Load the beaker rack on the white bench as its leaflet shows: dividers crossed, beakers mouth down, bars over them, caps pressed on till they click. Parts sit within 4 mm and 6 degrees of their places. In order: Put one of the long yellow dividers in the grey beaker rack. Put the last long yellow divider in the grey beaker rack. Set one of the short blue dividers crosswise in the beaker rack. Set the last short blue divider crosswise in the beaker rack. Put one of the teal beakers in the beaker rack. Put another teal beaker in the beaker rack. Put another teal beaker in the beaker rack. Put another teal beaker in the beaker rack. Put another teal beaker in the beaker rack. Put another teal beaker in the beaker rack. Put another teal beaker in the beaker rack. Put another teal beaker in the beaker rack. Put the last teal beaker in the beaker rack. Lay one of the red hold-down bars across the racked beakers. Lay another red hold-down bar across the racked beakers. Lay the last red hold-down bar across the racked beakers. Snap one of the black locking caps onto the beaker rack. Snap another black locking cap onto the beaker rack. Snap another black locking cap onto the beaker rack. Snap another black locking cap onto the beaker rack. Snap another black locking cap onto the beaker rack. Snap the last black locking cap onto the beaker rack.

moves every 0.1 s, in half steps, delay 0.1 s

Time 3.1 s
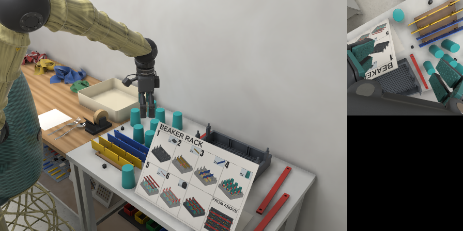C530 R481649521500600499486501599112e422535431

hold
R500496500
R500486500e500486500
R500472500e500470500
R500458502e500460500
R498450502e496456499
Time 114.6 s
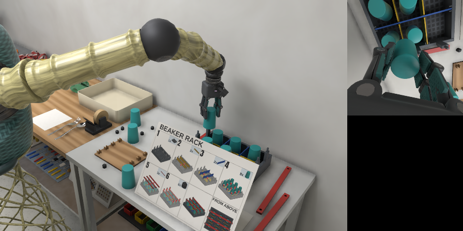C530 R551675560500600500406500466048e495566467

R566488420e502510454
R566490420e501512456
R566494420e503518460
R565496421e503520463
R565502424e502522467
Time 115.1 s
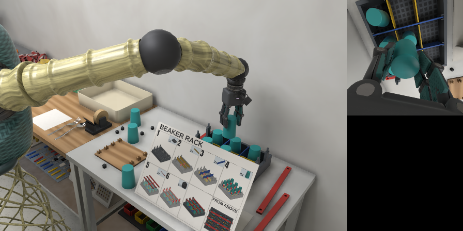C530 R570673538500600500406500466048e495570454

R561506429e504524477
R549514439
R535518456
R519518474
R508516491
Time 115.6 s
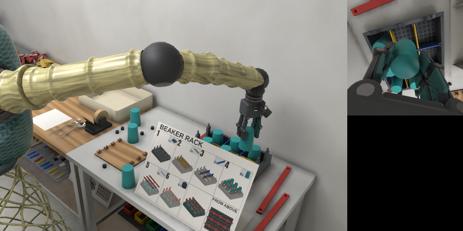C530 R582677523500600499406500466048e496576450

R501508498
hold
hold
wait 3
R497498503
hold
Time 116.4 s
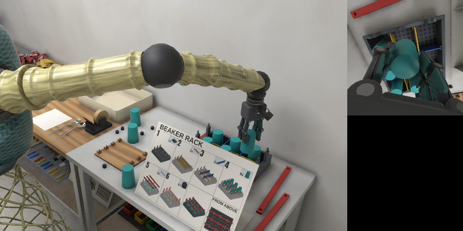C530 R583678523500600499406500466048e497576451

R497498503
hold
hold
hold
R497516500
R499536502
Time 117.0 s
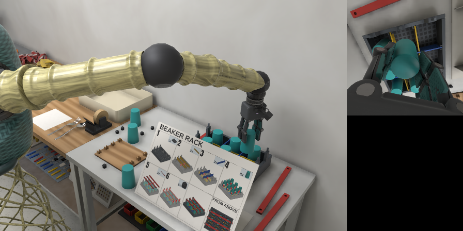C530 R582678523500600499406500466048e497577451

R499560502
R499576502502500501500e512542510
R499582502e512548510
R500576500e511542515
R497562500e507532511
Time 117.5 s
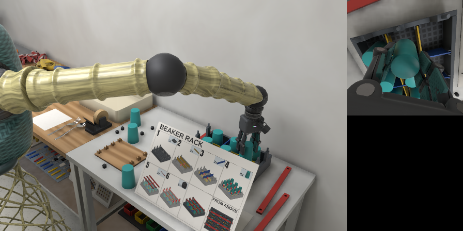C530 R582697523499600500406499466048e500587455

R497546500e507524511
R499532502e503518508
R499524502e503516505
R497516500
R497508500
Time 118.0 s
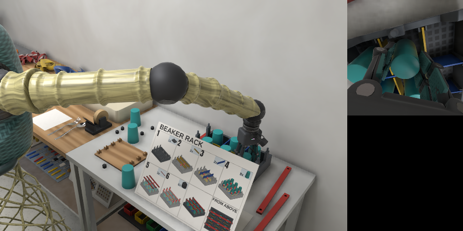C530 R582708523499600500406499466048e500592457

R497504500
hold
hold
R499502502500500500520
hold
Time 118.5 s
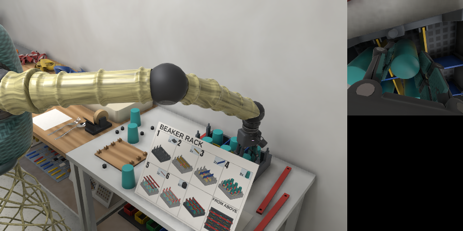C530 R582709523500600499406500466048e501592457

hold
hold
hold
hold
R498476499
R498456499
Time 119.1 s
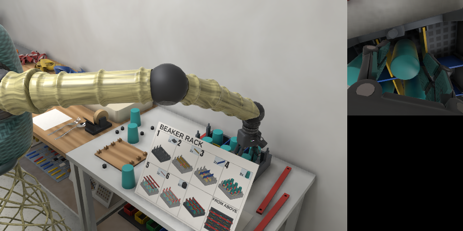C530 R582709523500600500406500466068e500591457

R496440502
R489436507
R469444518e492464482
R444458528e492464482
R422472539e489460485
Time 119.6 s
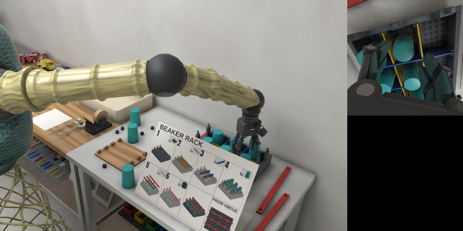C530 R577694526500600500406500466068e498581452

R408480545e488458490
R400486549e490462497
R400492549e490466502
R400496549e492470509
R400498549e494472516
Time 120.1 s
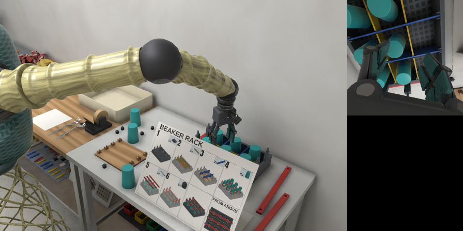C530 R552691538501600500406501466068e495571451

R399500550e495472522
R399504550e495476527
R402502550e495476533
R400504549e496478539
R400506549e496478541
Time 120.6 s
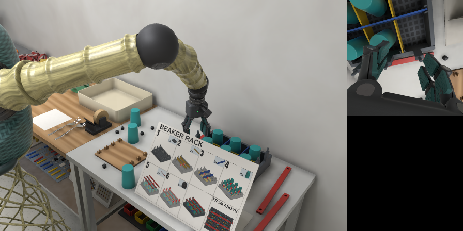C530 R525691551501600500406500466068e493563459

R400506549e495480549
R402504550e494480553
R400506549e493482557
R400508549e492484562
R400508549e491486566
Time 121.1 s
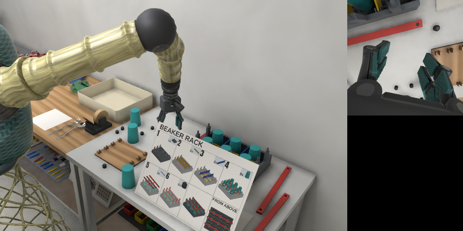C530 R498693564501600500406500466068e491557475

R401510547e490488570
R403510549e486488575
R403510549e483490578
R407508547e483492575
R421508537e484496565
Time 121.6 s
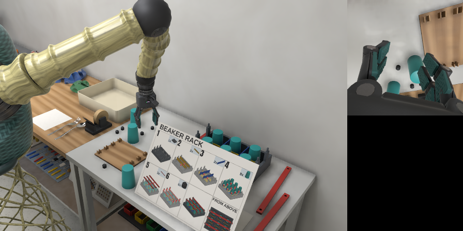C530 R471696578501600500406500466068e487553496

R438508529e485498551
R459504520e490500533
R475502510e494500519
R489502504e499502507
Re502504501
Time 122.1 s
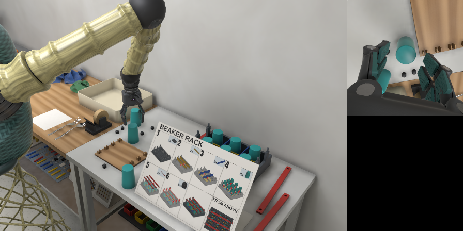C530 R458697584500600500406500466068e484552504

hold
hold
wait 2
R501500498
hold
hold
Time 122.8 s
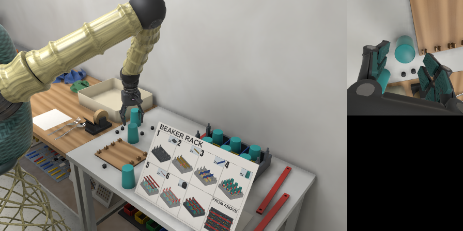C530 R458697584500600500406500466068e484552504

R498500499498500499500
hold
R499502502
R500516503
R499534502
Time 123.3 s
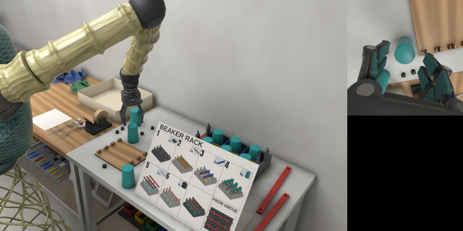C530 R458698584501600500406500466068e484553506

R499542502e508528518
R500540503
R500534500
R500526500
R498518499
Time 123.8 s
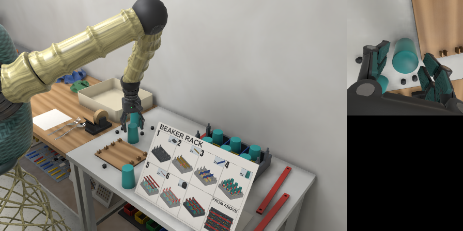C530 R458708584500600499406500466068e485559511

R498510499
R500504500
hold
hold
R499498502500500500470
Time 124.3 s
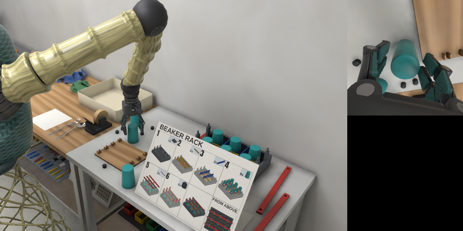C530 R458711584501600499406500466068e485560511

hold
hold
R498500499
hold
hold
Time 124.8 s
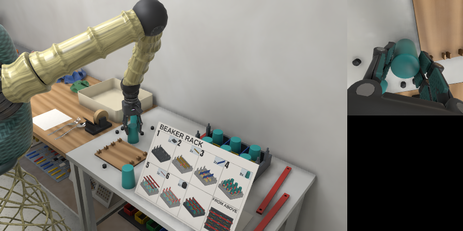C530 R458710584501600500406500466048e485560511

R500500500
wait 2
R500482500
R504462498
R519446487e503474450
R538440474
R558440463
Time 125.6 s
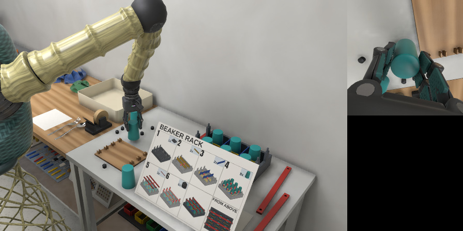C530 R461702582501600500406501466048e486554502

R569446456e512480410
R574452453e513490405
R579458451e509492410
R580462450e505496415
R581464448e502498418
